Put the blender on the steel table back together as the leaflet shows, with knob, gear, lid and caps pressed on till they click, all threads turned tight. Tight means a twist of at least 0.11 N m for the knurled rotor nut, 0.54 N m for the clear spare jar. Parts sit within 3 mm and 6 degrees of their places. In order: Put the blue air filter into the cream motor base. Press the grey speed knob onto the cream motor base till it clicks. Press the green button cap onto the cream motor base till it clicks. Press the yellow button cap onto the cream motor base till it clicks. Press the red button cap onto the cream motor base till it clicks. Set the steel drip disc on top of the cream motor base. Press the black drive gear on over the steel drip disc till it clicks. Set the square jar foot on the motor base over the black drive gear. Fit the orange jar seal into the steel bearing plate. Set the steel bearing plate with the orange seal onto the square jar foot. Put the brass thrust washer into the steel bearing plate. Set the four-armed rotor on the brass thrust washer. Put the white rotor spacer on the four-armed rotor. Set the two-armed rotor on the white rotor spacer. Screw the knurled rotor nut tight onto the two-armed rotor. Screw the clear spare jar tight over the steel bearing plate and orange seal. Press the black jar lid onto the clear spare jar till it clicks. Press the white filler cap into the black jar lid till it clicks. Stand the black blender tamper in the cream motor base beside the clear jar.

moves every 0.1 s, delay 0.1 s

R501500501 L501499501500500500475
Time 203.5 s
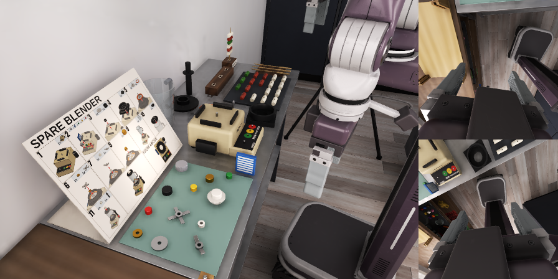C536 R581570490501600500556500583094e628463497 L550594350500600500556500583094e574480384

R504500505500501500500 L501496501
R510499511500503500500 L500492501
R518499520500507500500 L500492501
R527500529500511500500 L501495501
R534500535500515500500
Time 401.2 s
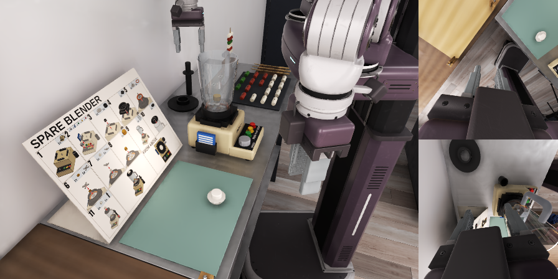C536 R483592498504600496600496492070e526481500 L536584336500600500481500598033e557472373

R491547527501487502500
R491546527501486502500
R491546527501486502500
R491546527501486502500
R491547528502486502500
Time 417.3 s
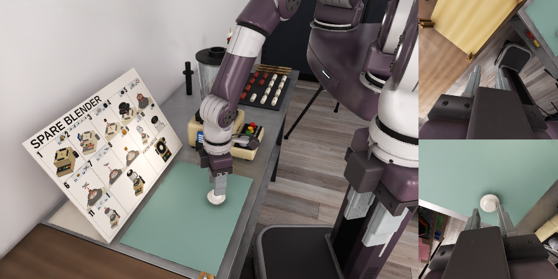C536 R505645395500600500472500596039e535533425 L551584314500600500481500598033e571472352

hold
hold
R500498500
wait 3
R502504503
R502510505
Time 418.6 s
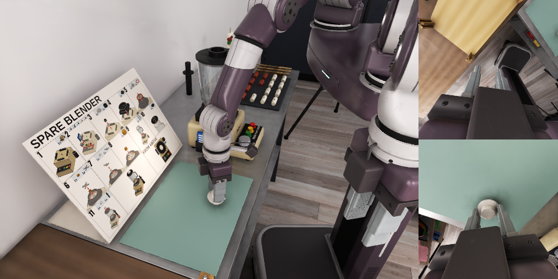C536 R505653396500600500472500596039e534540426 L551584314500600500481500598033e571472352

hold
hold
hold
R500499501500500500461
hold
R501499501
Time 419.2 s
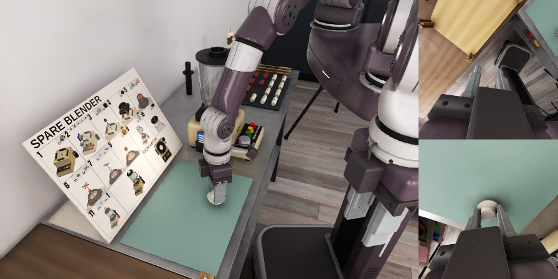C536 R505654396500600500472500596036e534541426 L551584314500600500481500598033e571472352

hold
R501498501
R501491502
R501482504
R501470511
R502461519500499500500
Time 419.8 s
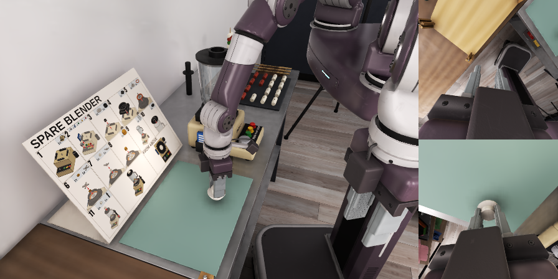C536 R505649397500600499472500596028e534537426 L551584314500600500481500598033e571472352

R503456526501498500500
R503453529501498500500
R502453529
R502453529501499499500
R503452529501498499500
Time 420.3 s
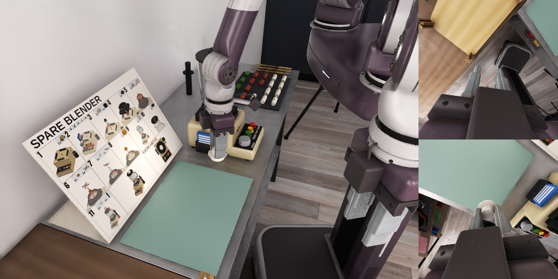C536 R505627409499600499470501595028e535511434 L551584314500600500481500598033e571472352

R503453530
R503453530
R503452529
R502452529
R502453530
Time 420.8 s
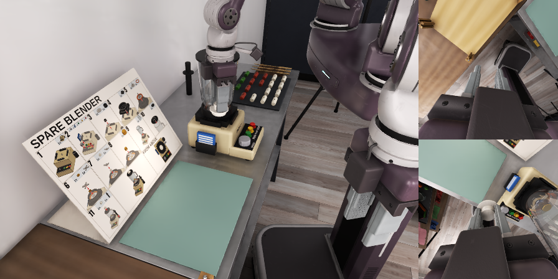C536 R507599426499600499468501595028e542489448 L551584314500600500481500598033e571472352

R502453530
R503453530
R503458535
R503464540501501499500
R503472543501503500500
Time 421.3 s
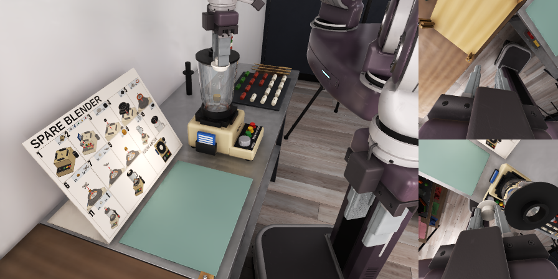C536 R508576443500600499468501595028e554473463 L551584314500600500481500598033e571472352

R503480542501503500500
R503487533501502499500
R502493522
R501497512501501500500
hold
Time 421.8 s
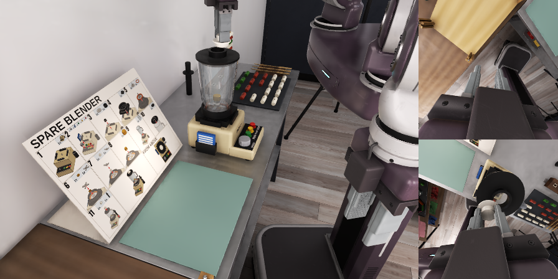C536 R509568459500600499472501596028e561467472 L551584314500600500481500598033e571472352

hold
hold
R498501507
R496504514
R495507517
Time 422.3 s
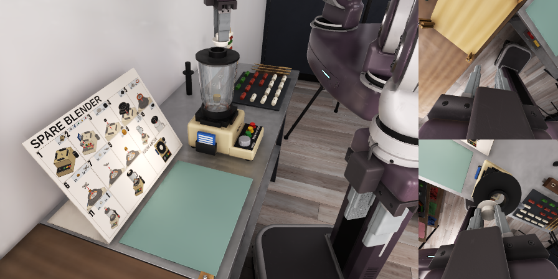C536 R508568462500600500472500596028e561467472 L551584314500600500481500598033e571472352

R495510517
R496511511
R499511504
R501509501
R501507501
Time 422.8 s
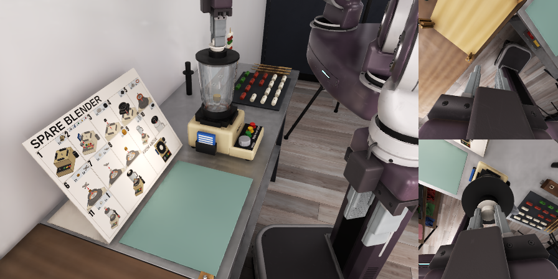C536 R506574467500600500473500596028e557470474 L551584314500600500481500598033e571472352

R501504501
hold
hold
R501502501
R501505501
R500507501
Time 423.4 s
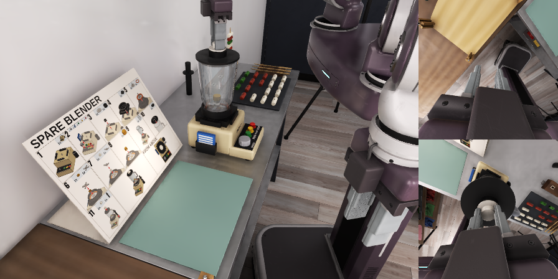C536 R506576467500600500472500596028e555471474 L551584314500600500481500598033e571472352

R500510501
R500513501
R500515501
R500515501
hold
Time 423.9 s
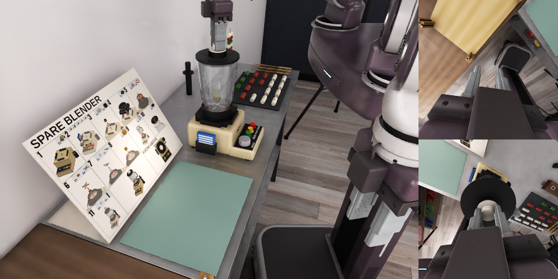C536 R506577467499600500473500596028e555471474 L551584314500600500481500598033e571472352

hold
R500511501
R500507501
R500502501
R500499501
R500498501
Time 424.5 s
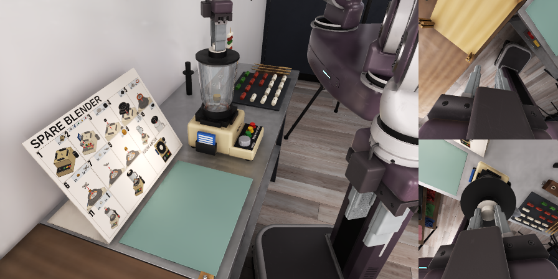C536 R506577467500600499473501596028e555471474 L551584314500600500481500598033e571472352

hold
hold
hold
R500499500500500500512
hold
R501500501
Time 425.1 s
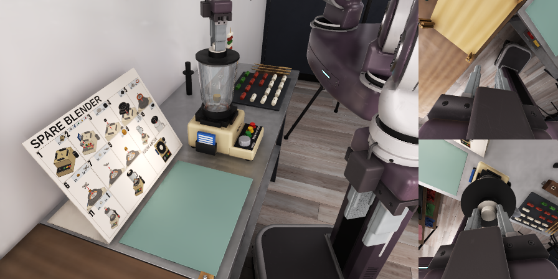C536 R506576467500600499472501596040e555471474 L551584314500600500481500598033e571472352

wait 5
R501500501
hold
hold
R501492501
R501485501500498500500
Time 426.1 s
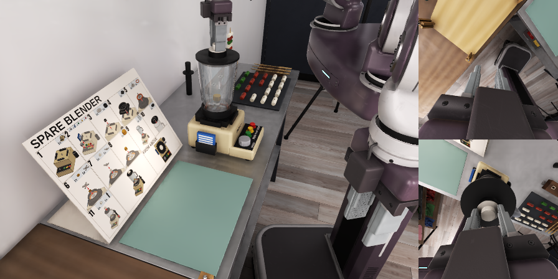C536 R506576467500600500472500596040e555471474 L551584314500600500481500598033e571472352

R501481501500489500500
R502482501500480500506
R501490501500474500500
R501500501500472500500
R500506501500477500500
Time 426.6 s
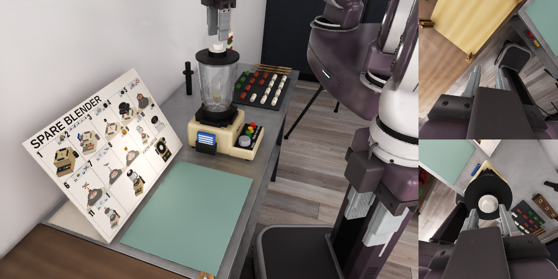C536 R506569467500600500444500583046e559468474 L551584314500600500481500598033e571472352

R500507501500484500500
R501505501500492500500
hold
hold
hold
R499500503500499501500
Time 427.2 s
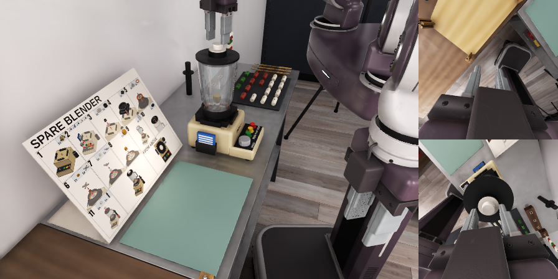C536 R506572467500600500428501569046e558469474 L551584314500600500481500598033e571472352

R492502510502497503500
R482506525505492506500
R469511542509485510500
R459515559513477512500
R452531579518470513500
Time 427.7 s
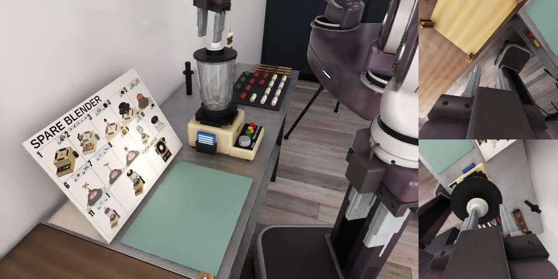C536 R500572473494600504422493563047e556470476 L551584314500600500481500598033e571472352

R492501505501500501500
hold
hold
hold
hold
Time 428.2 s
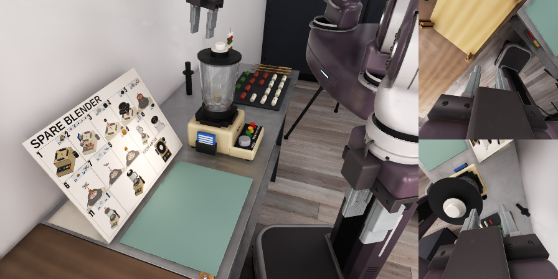C536 R494571479490599505418489557046e555470478 L550584315500600500481500598033e571472352

hold
hold
hold
R500500502
hold
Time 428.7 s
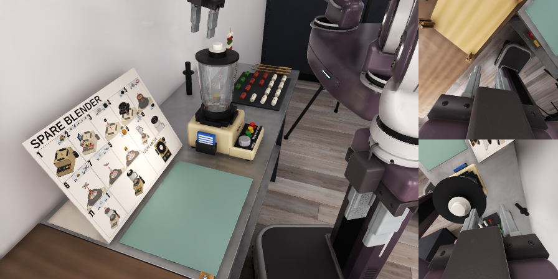C536 R495570478489599506418487556046e555470477 L551584314500600500481500598033e571472352

R502498501
R503492503499501500500
R505489509499502500500
R512495520499505499500
R518504531499508498500
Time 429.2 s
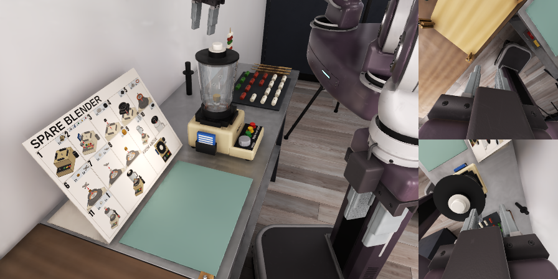C536 R495568480489599505419488557046e557469478 L551584314500600500481500598033e571472352

R521513538499511497500
R522520541498512497500
R523522542498512497500
R524523542499513497500
R523524540499513497500
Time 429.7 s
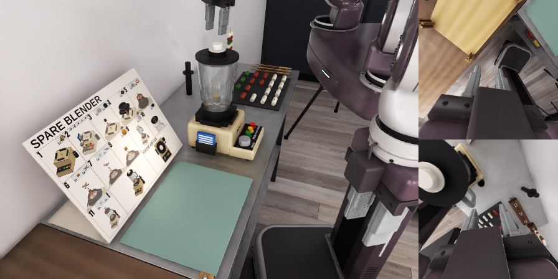C536 R506575500494600503431494572046e558470486 L551584314500600500481500598033e571472352

R521526538498513498500
R519525536498512498500
R517522531499510498500
R513516522500507499500
R509510514500505499500
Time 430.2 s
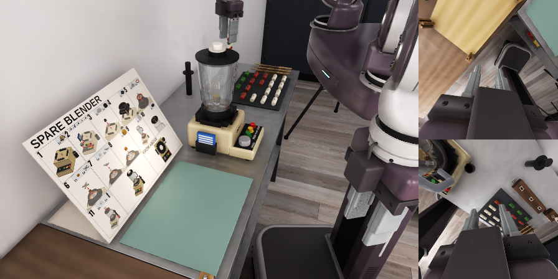C536 R516588519499600500449500586046e554476499 L551584314500600500481500598033e571472352

R505504507
hold
hold
hold
hold
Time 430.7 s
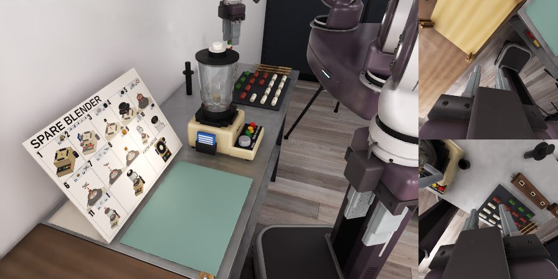C536 R519591523500600500453500588046e553477501 L551584314500600500481500598033e571472352

hold
R500500500
hold
R500499500
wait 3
R500501504501499501500
R499502514504495502500
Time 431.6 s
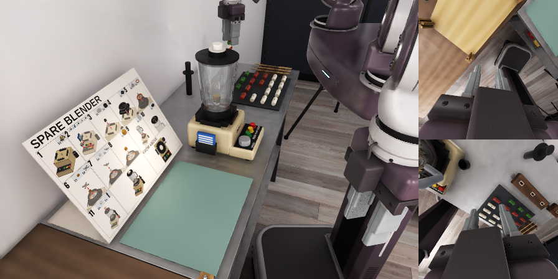C536 R518591523500600500453500588046e553477501 L551584314500600500481500598033e571472352

R497504527508491503500
R494506539512486504500
R491507549515481505500
R488507556517476506500
R485506559519471507500
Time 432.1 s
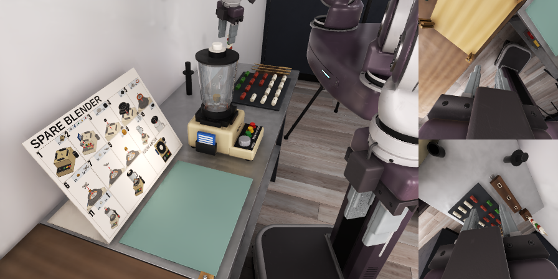C536 R515594542490598518433480571046e552481506 L551584314500600500481500598033e571472352

R483505558520466508500
R483504552520462509500
R484505542519458509500e507518531
R486507530517455508500e513523528 Le500499500
R492509514514454509500e515525528
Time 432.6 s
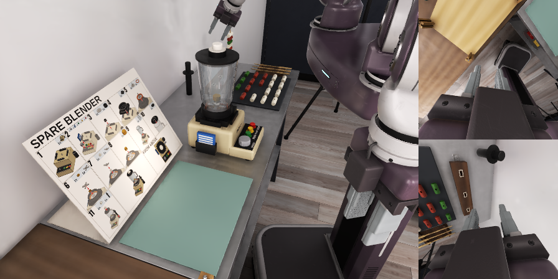C536 R506598567461586531411456511046e553489521 L551584314500600500481500598033e571472352

R497511499513450509500e517526528 Le500499500
R497510488518443509500
R496507482524440510500
R497504481526444512500
R501504479525450514500
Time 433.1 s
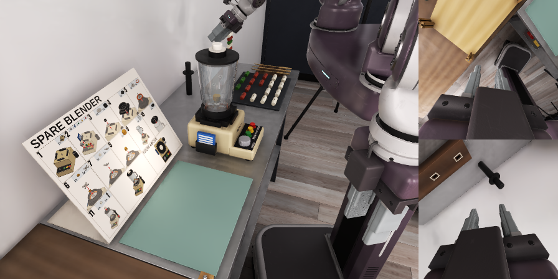C536 R502604565429570496465459416046e560503535 L551584314500600500481500598033e571472351

R506504479522456514500
R509504481518462513500
R510503484514469511500
R510502487511477509500
R508501490507484507500
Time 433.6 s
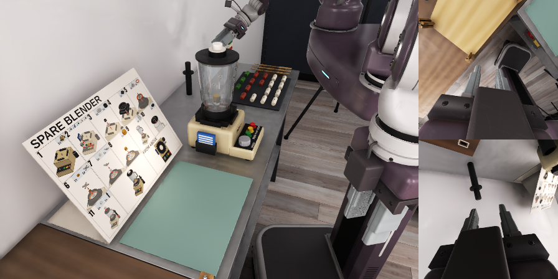C536 R506606555427559465538493408046e563513540 L551584314500600500481500598033e571472351

R505501494504491504500
hold
R501499499500499500500
hold
hold
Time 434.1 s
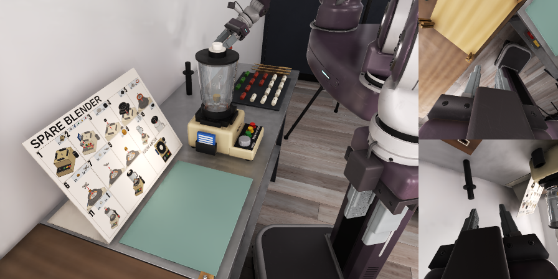C536 R507606553429558460549500413046e564516541 L551584314500600500481500598033e571472351

hold
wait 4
R494503502
R486508504
R477516508
R470522511
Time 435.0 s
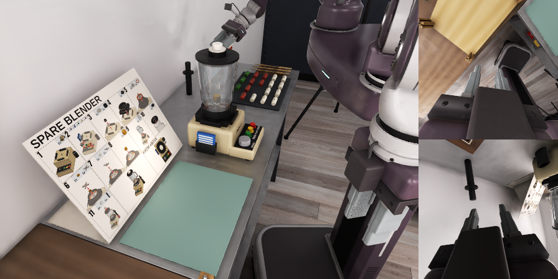C536 R503609555429558459549500413046e562518542 L551584314500600500481500598033e571472351

R466524513
R468522512
R476517509
R485510506
R493504503
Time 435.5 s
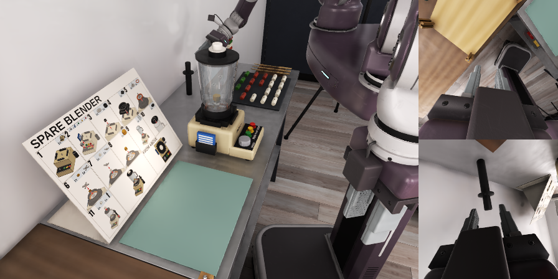C536 R487620561430558459550499413046e553536544 L551584314500600500481500598033e571472351

hold
hold
hold
R496503496
R490507492500500501500
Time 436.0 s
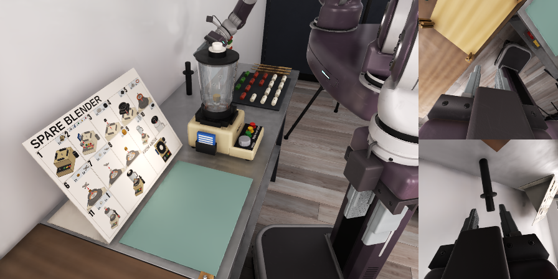C536 R486621561429558460549500413046e552538544 L551584314500600500481500598033e571472351

R485511489
R482513487
R481511487
R483508489
R486505491
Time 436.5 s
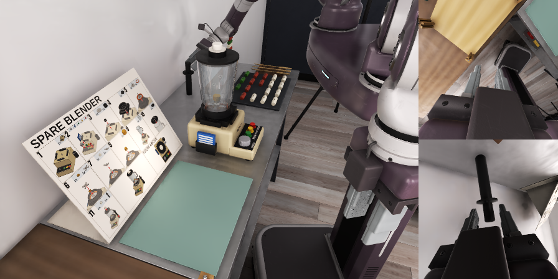C536 R477628555429557459550500413046e547544540 L551584314500600500481500598033e571472351

R490502493
R495500496
hold
hold
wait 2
R501499499500500500460
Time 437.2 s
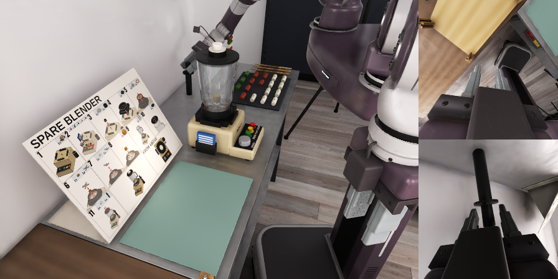C536 R473629552429557460549500413046e544546538 L551584314500600500481500598033e571472351

R501499499500500500460
R501499500500500500466
hold
R501498500
R501492499
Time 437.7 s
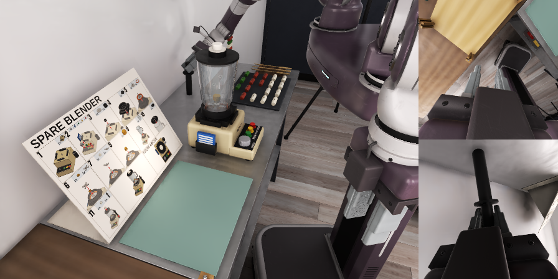C536 R473629552429557460549500413025e544546538 L551584314500600500481500598033e571472351

R503484497501499500500
R512476490502493499500
R521472483503486497500
R527474478503481496500
R530479474502478496500
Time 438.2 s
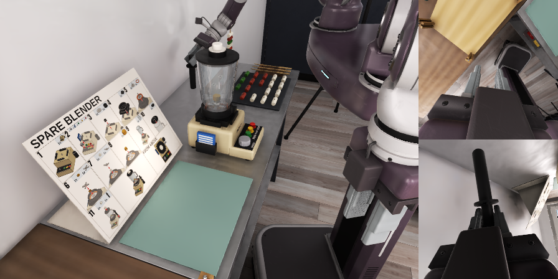C536 R479619547436561453560502420025e545535538 L551584314500600500481500598033e571472351

R532486473501477497500
R533491473500476498500
R533493473499476499500
R533493473498476500500
R533494473496476501500
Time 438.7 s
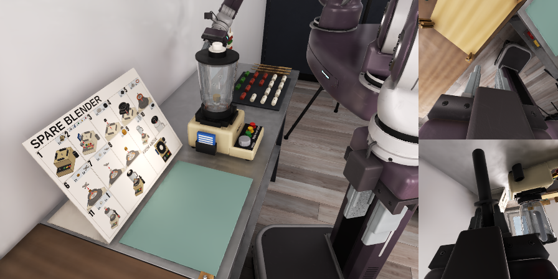C536 R494613535460564434585501448025e546525537 L551584314500600500481500598033e571472351

R531494475495477501500
R525495480495482501500
R518496486496488501500
R510498492498494500500
hold
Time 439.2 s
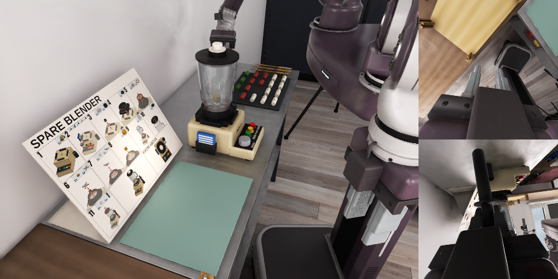C536 R508611524484558420598500480025e545524536 L551584314500600500481500598033e571472351

hold
hold
R500499492
R498500483
R495499472
R493499464
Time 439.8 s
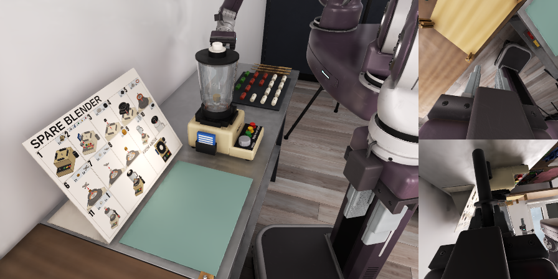C536 R508611519485557419598500482025e544523534 L551584314500600500481500598033e571472351

R492499460
R493499460
R496500463500500501500
R499501467
R501501472
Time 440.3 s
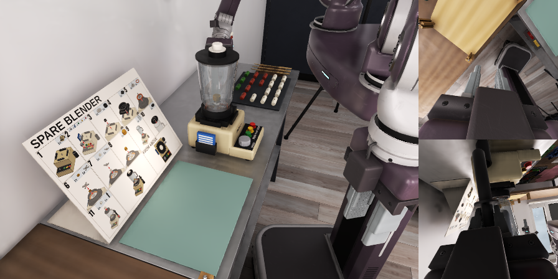C536 R504611501485558420598500482025e539518524 L551584314500600500481500598033e571472351

R502502478
R502504485
R501505491 L501499500
R501506495
R502507498
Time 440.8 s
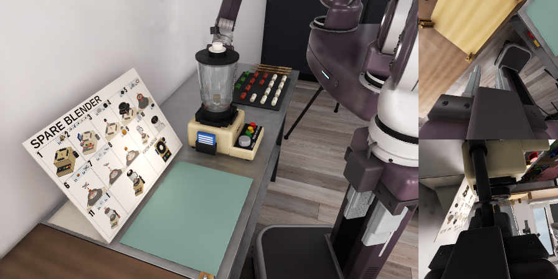C536 R505613488485558420598501482025e537517519 L551584314500600500481500598033e571472351

hold
hold
hold
hold
R501505500
R501511500
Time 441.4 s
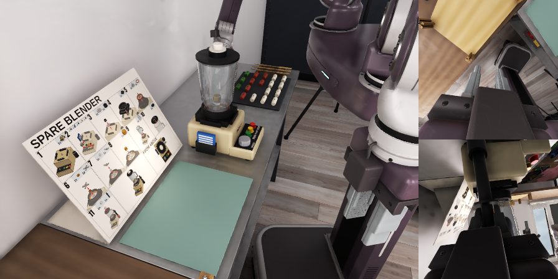C536 R505615488485558420598500482025e536519519 L551584314500600500481500598033e571472351

R501515500
R501517500
R501515500
R501512500
R501508500
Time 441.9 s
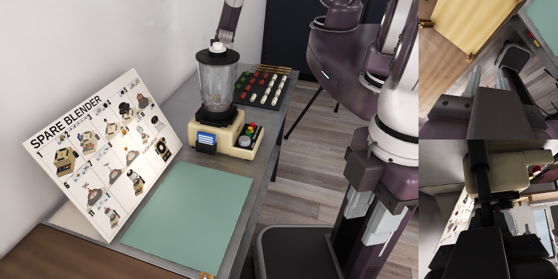C536 R505623488485557420598501482025e535526520 L551584314500600500481500598033e571472351

R501505500
hold
hold
hold
R501500500
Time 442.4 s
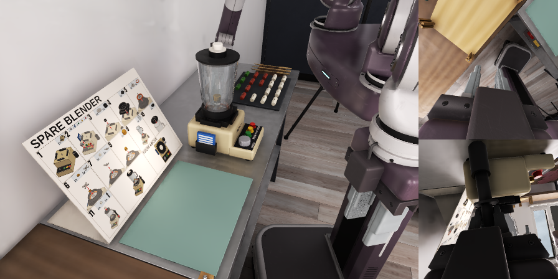C536 R505626488485557419598501482025e534529520 L551584314500600500481500598033e571472351

R501500500500500500514
hold
hold
hold
hold
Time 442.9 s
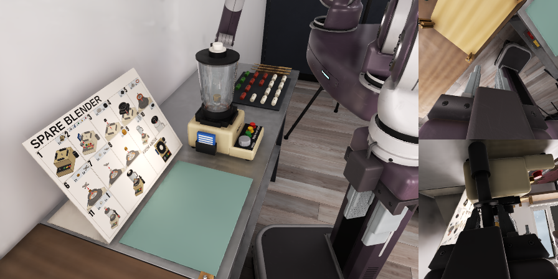C536 R505626488485557419598501482039e534529520 L551584314500600500481500598033e571472351

hold
R502497507 L501500500500500500540
R504495516 L501500500500500500540
R504491524 L501499500500500500540
R504486529500500500540 L501499501500500500521
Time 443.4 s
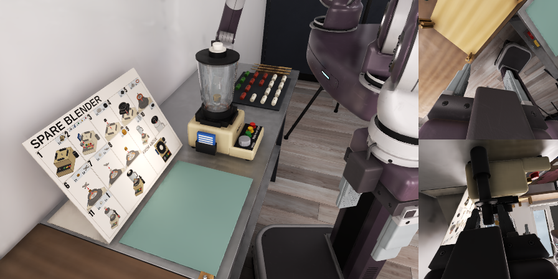C536 R505625491485557419598501482039e536528522 L551584314500600500481500598073e571472351

R502480529500500500540
R500476526500500500540
R500479519 L501499499
R501485512
R501492506
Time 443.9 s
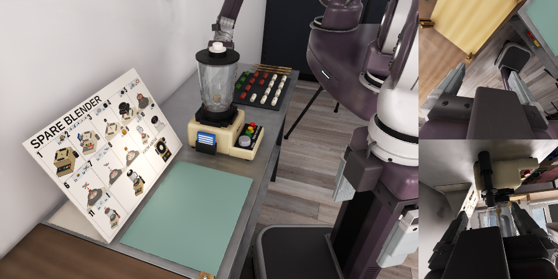C536 R506614506485557419598501482094e540523528 L551584314500600500481500598094e571472351

R500497502
hold
hold
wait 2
L502500499
hold
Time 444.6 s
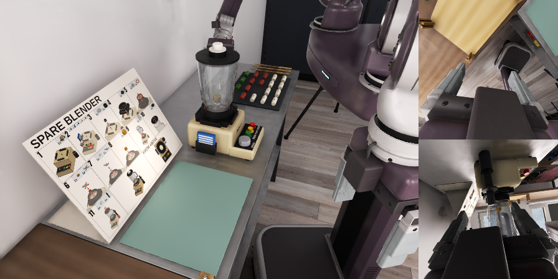C536 R505613507485557419598501482094e541522528 L551584314500600500481500598094e571472351

hold
hold
hold
hold
hold
